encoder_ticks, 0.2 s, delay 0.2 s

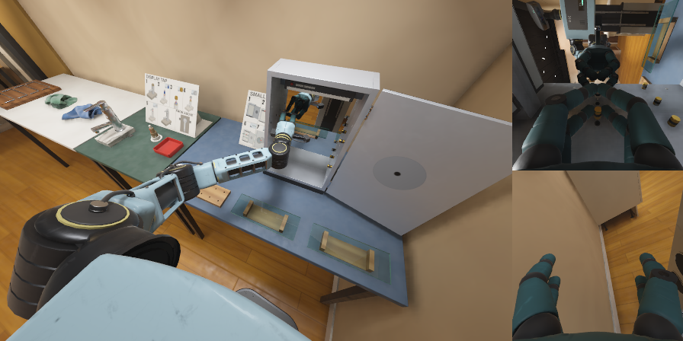R joints -10 5 -34 33 18 -87 -51, -76 -239 616, -89 -22 -40, -1 89 -46, 112, tips 19 -66 131, 19 66 131, -19 66 131, -19 -66 131. L joints 44 31 -56 85 143 56 -92, 709 228 1095, 97 25 0, 0 0 -100, 0, tips 19 6 130, 19 -7 130, -19 -11 132, -19 13 132. Torso joints 782. Base. Camera 120 39 1479, 56 33 -76, 50 -87 0
1940,2108,1659,2426,2257,1058,1466,112,19,-66,131,19,66,131,-19,66,131,-19,-66,131,2548,2403,1412,3020,3671,2689,1003,0,19,6,130,19,-7,130,-19,-11,132,-19,13,132,782,0,0,2048

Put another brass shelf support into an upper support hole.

1940,2108,1659,2426,2257,1058,1466,112,19,-66,131,19,66,131,-19,66,131,-19,-66,131,2541,2428,1420,3032,3678,2677,1007,0,19,5,130,19,-3,129,-19,-4,129,-19,5,129,782,0,0,2048
